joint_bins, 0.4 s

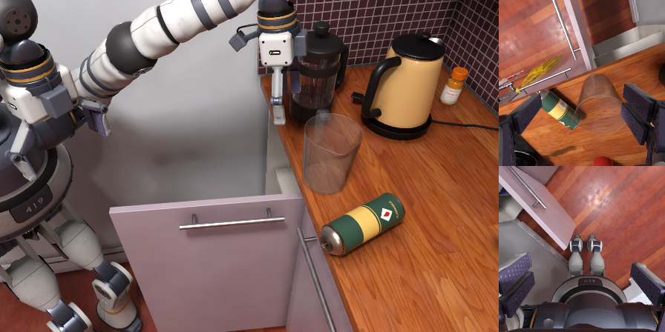R joints 161 4 96 76 -42 -107 83, 279 33 1105, 0 0 -100, 0 -100 0, 120. L joints 153 -6 -77 42 61 -107 -15, 500 350 1103, 17 -1 -99, -36 93 -7, 103. Torso joints 384. Camera 779 -182 1537, -40 58 -71, 83 56 0

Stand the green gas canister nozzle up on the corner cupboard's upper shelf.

128 128 128 128 128 128 128 255 109 137 140 82 147 150 226 195 128
